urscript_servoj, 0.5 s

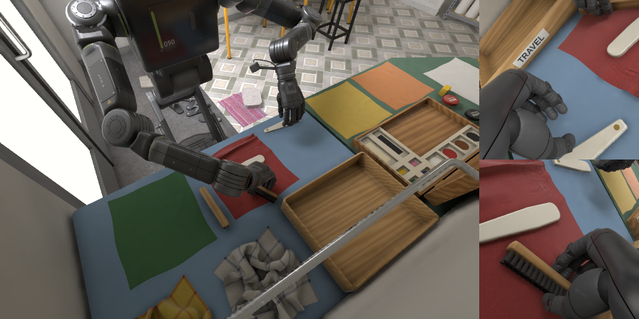R joints 66 10 -60 51 91 -79 -88, 550 -7 19, 12 6 -99, -43 90 0, 24, tips 15 26 125, 21 65 126, 4 66 126, -12 64 121, -28 60 109. L joints 35 60 -45 133 38 -74 46, 396 211 71, 0 0 -100, -97 25 0, 26, tips 15 -26 124, 21 -67 125, 4 -68 125, -13 -68 121, -27 -70 110. Torso joints 267. Base. Camera 824 -219 663, -50 28 -82, 52 85 -2
servoj([1.1606, 0.1699, -1.0548, 0.8826, 1.5816, -1.3779, -1.5378]) # right
rq_move(191) # right
set_thumb([0.015, 0.026, 0.125]) # right
set_index([0.021, 0.065, 0.126]) # right
set_middle([0.004, 0.066, 0.126]) # right
set_ring([-0.012, 0.064, 0.121]) # right
set_little([-0.028, 0.060, 0.109]) # right
servoj([0.6077, 1.0492, -0.7851, 2.3249, 0.6708, -1.2920, 0.8112]) # left
rq_move(185) # left
set_thumb([0.015, -0.026, 0.124]) # left
set_index([0.021, -0.067, 0.125]) # left
set_middle([0.004, -0.068, 0.125]) # left
set_ring([-0.013, -0.068, 0.121]) # left
set_little([-0.027, -0.070, 0.110]) # left
set_torso([0.267])
set_base([0.000, 0.000, 0.0000])

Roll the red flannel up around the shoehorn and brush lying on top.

rq_move(237) # right
set_thumb([0.016, 0.040, 0.121]) # right
set_index([0.021, 0.060, 0.123]) # right
set_middle([0.004, 0.061, 0.124]) # right
set_ring([-0.013, 0.062, 0.121]) # right
set_little([-0.027, 0.062, 0.109]) # right
rq_move(186) # left
set_index([0.021, -0.067, 0.126]) # left
set_middle([0.004, -0.067, 0.125]) # left
set_little([-0.027, -0.069, 0.110]) # left
set_base([0.000, 0.000, 0.0002])
